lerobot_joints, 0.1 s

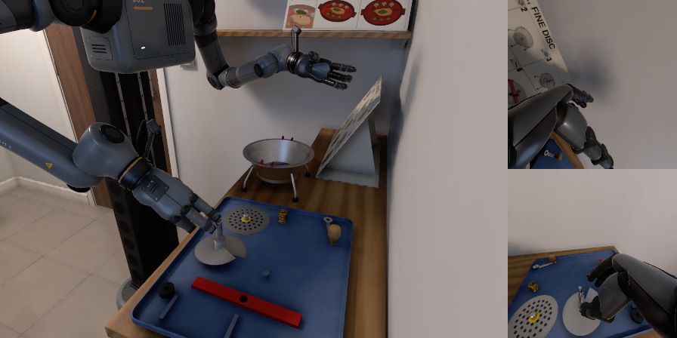R joints -3 85 -46 113 -27 -11 147, 469 -275 118, 17 56 -81, 95 -30 -1, 41, tips 17 18 123, 26 76 124, 6 76 125, -13 40 67. L joints -13 32 -14 131 9 -25 134, 552 179 354, 58 -79 17, -77 -48 42, 96, tips 17 13 122, 29 -106 123, 6 -107 125, -18 -107 121. Torso joints 822. Base. Camera 810 -637 467, -47 76 -45, 85 52 -1
{"right_j1.pos": -2.8, "right_j2.pos": 84.6, "right_j3.pos": -46.4, "right_j4.pos": 112.9, "right_j5.pos": -26.6, "right_j6.pos": -11.3, "right_j7.pos": 147.4, "right_grip.pos": 43, "right_thumb_x.pos": 17.2, "right_thumb_y.pos": 18.2, "right_thumb_z.pos": 123.2, "right_index_x.pos": 26.2, "right_index_y.pos": 76.0, "right_index_z.pos": 124.4, "right_middle_x.pos": 5.6, "right_middle_y.pos": 76.0, "right_middle_z.pos": 124.6, "right_ring_x.pos": -13.1, "right_ring_y.pos": 40.4, "right_ring_z.pos": 66.6, "left_j1.pos": -12.6, "left_j2.pos": 31.8, "left_j3.pos": -14.4, "left_j4.pos": 131.1, "left_j5.pos": 9.2, "left_j6.pos": -24.8, "left_j7.pos": 134.5, "left_grip.pos": 100, "left_thumb_x.pos": 16.8, "left_thumb_y.pos": 12.6, "left_thumb_z.pos": 122.0, "left_index_x.pos": 29.1, "left_index_y.pos": -106.0, "left_index_z.pos": 123.5, "left_middle_x.pos": 5.6, "left_middle_y.pos": -106.9, "left_middle_z.pos": 124.6, "left_ring_x.pos": -18.0, "left_ring_y.pos": -107.0, "left_ring_z.pos": 121.0, "t1.pos": 821.7, "forward.pos": 0.0, "left.pos": 0.0, "turn_left.pos": 0.0}

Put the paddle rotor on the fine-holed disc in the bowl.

{"right_j1.pos": 1.3, "right_j2.pos": 79.8, "right_j3.pos": -51.1, "right_j4.pos": 109.9, "right_j5.pos": -25.8, "right_j6.pos": -13.0, "right_j7.pos": 144.4, "right_grip.pos": 34, "right_thumb_x.pos": 17.2, "right_thumb_y.pos": 23.2, "right_thumb_z.pos": 123.2, "right_index_x.pos": 26.2, "right_index_y.pos": 71.9, "right_index_z.pos": 124.4, "right_middle_x.pos": 5.6, "right_middle_y.pos": 70.8, "right_middle_z.pos": 124.6, "right_ring_x.pos": -13.2, "right_ring_y.pos": 40.3, "right_ring_z.pos": 66.2, "left_j1.pos": -12.7, "left_j2.pos": 31.8, "left_j3.pos": -14.4, "left_j4.pos": 131.1, "left_j5.pos": 9.2, "left_j6.pos": -24.8, "left_j7.pos": 134.5, "left_grip.pos": 100, "left_thumb_x.pos": 16.8, "left_thumb_y.pos": 12.6, "left_thumb_z.pos": 122.0, "left_index_x.pos": 29.1, "left_index_y.pos": -106.0, "left_index_z.pos": 123.5, "left_middle_x.pos": 5.6, "left_middle_y.pos": -106.9, "left_middle_z.pos": 124.6, "left_ring_x.pos": -18.0, "left_ring_y.pos": -107.0, "left_ring_z.pos": 121.0, "t1.pos": 821.7, "forward.pos": 0.0, "left.pos": 0.0, "turn_left.pos": 0.0}
